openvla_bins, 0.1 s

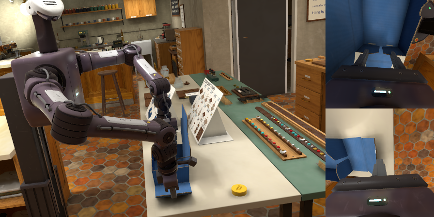R 40 311 1096, 17 84 52, 8 51 -86, 0. L 23 169 1449, 12 94 31, -99 13 -2, 66. Base. Camera 687, -11 -95 -30

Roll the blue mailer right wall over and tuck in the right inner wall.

127 126 132 143 125 128 0 128 128 128 128 128 128 155 128 128 128
